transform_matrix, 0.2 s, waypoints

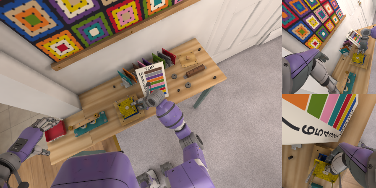R 529 -110 64, 37 86 -34, -7 -34 -94, 3, tips 15 37 124, 24 55 126, 6 55 126, -10 43 56. L 441 197 406, 17 0 -98, -81 58 -14, 96, tips 15 12 123, 21 -106 124, 4 -106 125, -13 -107 122. Base. Camera 229 -174 926, 37 -1 -93, -42 -89 -16
right matrix: 0.927 -0.068 0.369 0.529 -0.369 -0.344 0.864 -0.110 0.068 -0.937 -0.344 0.064; gripper: 0.003; thumb: 0.015 0.037 0.124; index: 0.024 0.055 0.126; middle: 0.006 0.055 0.126; ring: -0.010 0.043 0.056
left matrix: -0.567 -0.805 0.173 0.441 -0.818 0.576 0.001 0.197 -0.100 -0.141 -0.985 0.406; gripper: 0.096; thumb: 0.015 0.012 0.123; index: 0.021 -0.106 0.124; middle: 0.004 -0.106 0.125; ring: -0.013 -0.107 0.122
base: 0.000 0.000 0.000

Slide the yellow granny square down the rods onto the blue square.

right matrix: 0.927 -0.068 0.369 0.530 -0.369 -0.344 0.864 -0.109 0.068 -0.936 -0.344 0.064; gripper: 0.004; thumb: 0.015 0.036 0.124; index: 0.024 0.056 0.126; middle: 0.006 0.056 0.125; ring: -0.010 0.042 0.056
left matrix: -0.567 -0.805 0.173 0.441 -0.818 0.576 0.000 0.197 -0.100 -0.141 -0.985 0.406
